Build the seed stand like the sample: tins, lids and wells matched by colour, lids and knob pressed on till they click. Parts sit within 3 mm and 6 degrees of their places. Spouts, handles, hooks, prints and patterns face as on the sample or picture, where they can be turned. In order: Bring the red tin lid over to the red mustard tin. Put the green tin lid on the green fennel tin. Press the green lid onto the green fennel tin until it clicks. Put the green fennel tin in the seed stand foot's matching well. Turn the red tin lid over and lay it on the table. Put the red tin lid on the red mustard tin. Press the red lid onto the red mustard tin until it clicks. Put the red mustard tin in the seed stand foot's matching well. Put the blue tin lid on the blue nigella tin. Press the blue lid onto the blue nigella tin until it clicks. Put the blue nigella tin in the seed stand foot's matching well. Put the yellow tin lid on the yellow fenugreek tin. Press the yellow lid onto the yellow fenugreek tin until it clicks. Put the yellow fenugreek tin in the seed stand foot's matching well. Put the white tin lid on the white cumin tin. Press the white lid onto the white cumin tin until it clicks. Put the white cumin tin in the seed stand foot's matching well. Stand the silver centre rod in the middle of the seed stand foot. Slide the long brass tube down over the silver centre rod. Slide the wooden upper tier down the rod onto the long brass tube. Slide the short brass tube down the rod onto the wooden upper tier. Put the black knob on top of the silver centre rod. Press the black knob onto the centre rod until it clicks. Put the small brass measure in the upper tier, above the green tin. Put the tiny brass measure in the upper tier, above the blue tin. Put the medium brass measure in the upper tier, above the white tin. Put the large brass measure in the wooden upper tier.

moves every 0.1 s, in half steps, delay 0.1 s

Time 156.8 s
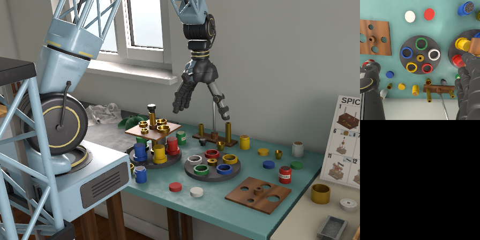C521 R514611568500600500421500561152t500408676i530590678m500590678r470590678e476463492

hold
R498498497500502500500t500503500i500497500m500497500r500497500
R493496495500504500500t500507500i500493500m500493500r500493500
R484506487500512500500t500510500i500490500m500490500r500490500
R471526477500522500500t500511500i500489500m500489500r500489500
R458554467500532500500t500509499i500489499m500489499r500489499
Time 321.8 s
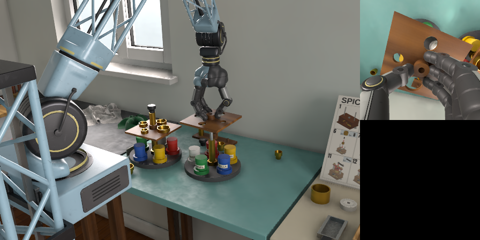C521 R523619581499600502407498537025t500478675i530515677m500526678r470517677e491475497

R499476498t500503499m500492498
R500468500i500502501r500502501
R503470498t500502499i500502501m500493498r500502501
R512482486
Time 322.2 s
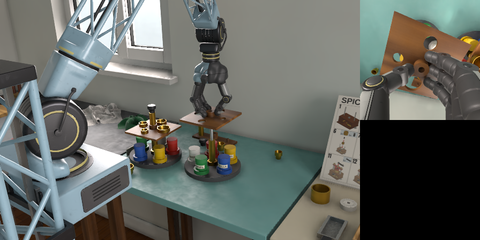C521 R523615580499600502407498537025t500477676i530517677m500526679r470519677e489474496

R520492474t500502499
R525496465499500498500i500501500m500494498
R529498462t500502500r500501500
R529500462t500502500m500495499
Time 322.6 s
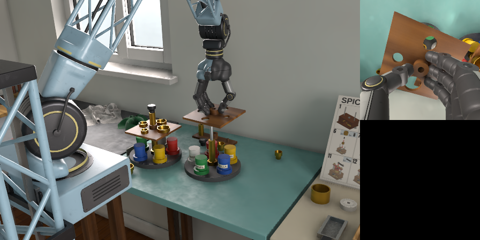C521 R526612576499600501407499537026t500476676i530519678m500525679r470520678e489472492

R530500461499500498500
R527500466
R519498475499500498500
R510500487
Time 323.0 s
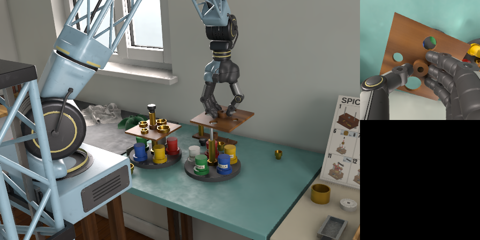C521 R532612568500600501407500537026t500475676i530519678m500525679r470521678e489471488

R503500495
hold
hold
R497498510
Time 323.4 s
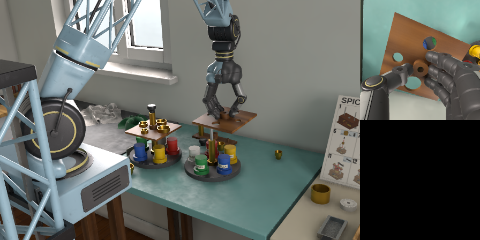C521 R533612566500600500407500537026t500475676i530519678m500525679r470521678e490471487

R498500520
R497500538
R494500551
R493498559
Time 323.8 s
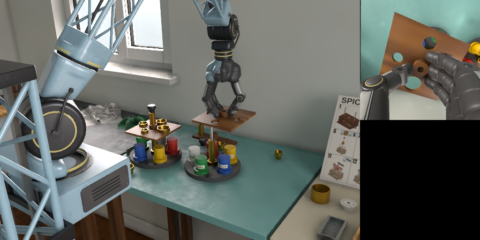C521 R533612572500600500407500537026t500475676i530519678m500525679r470521678e490472490

R493498562
R496500559
R495500555
R495500542
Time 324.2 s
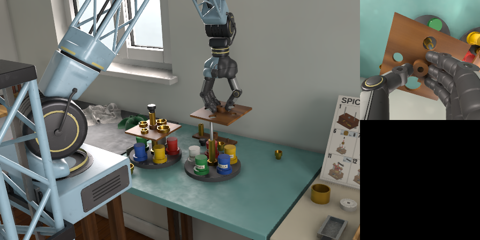C521 R532612584500600500407500537026t500475676i530519678m500525679r470521678e492476497

R497498528
R498498514
hold
hold
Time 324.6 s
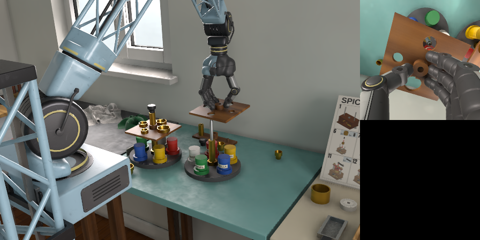C521 R531612589500600500407500537026t500475676i530519678m500525679r470521678e493479501

hold
hold
R493500491
R484500482
R473500473
